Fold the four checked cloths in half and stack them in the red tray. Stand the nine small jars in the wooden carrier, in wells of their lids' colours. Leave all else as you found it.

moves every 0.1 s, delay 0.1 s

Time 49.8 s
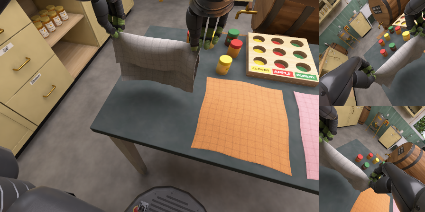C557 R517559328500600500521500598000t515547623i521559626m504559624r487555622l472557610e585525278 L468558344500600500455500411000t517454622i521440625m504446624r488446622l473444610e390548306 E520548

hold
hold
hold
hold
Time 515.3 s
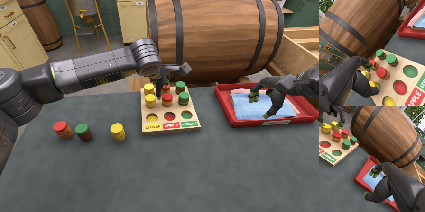C547 R579591334500600500486500599051t514513624i524579625m507580625r490541566l478540559e634555251 L500601363500600500471500404051t515486624i524421625m506420625r490460566l479461559e422556306 E497542

L467499483
L467499482
L467499482e469498485
L466500483e468497483
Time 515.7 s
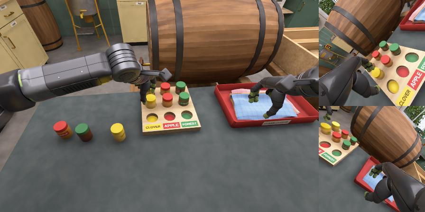C547 R579591334500600500486500599051t514513624i524579625m507580625r490541566l478540559e634555251 L487601356500600501471500404051t515486624i524421625m506420625r490460566l479461559e409557301 E497542

L466499483
L466499483
L467499483
L467499483
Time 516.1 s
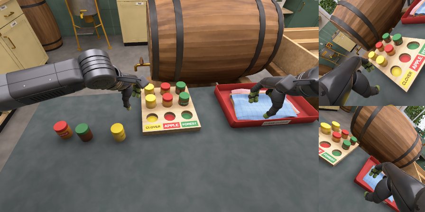C547 R579591334500600500486500599051t514513624i524579625m507580625r490541566l478540559e634555251 L472601349500600500471500404051t515486624i524421625m506420625r490460566l479461559e393557292 E497542

L467499483
L466499483
L466500483
L466500483e475497471
